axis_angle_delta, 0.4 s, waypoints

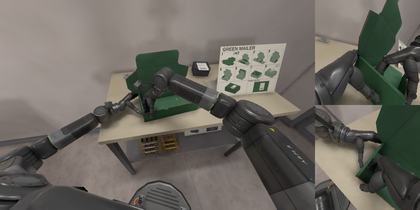R 438 155 930, -42 -3 -91, 68 65 -34, 55, tips 16 12 125, 19 82 126, 4 81 125, -12 82 121, -28 85 109. L 506 205 931, 29 -89 -34, -93 -19 -30, 96, tips 15 26 114, 21 -120 115, 4 -120 117, -12 -121 113, -28 -116 93. Base. Head 13 45. Camera 90 21 1383, 66 16 -73, 23 -97 -1

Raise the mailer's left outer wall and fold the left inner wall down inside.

right position: -0.5 0.7 0.1; rotation: 0.43 0.36 0.83 1.0; gripper: 5.1; thumb: 0.1 0.4 0.0; index: 0.5 0.0 0.0; middle: 0.0 0.0 0.0; ring: 0.0 0.0 0.0; little: 0.0 0.0 0.0
left position: 0.4 -0.6 -0.1; rotation: -0.07 -0.50 0.86 1.0; gripper: 9.6; thumb: 0.0 -0.1 0.0; index: 0.0 0.1 0.1; middle: 0.0 0.0 0.0; little: 0.0 -0.1 -0.1
base: 0.0 0.0 0.0
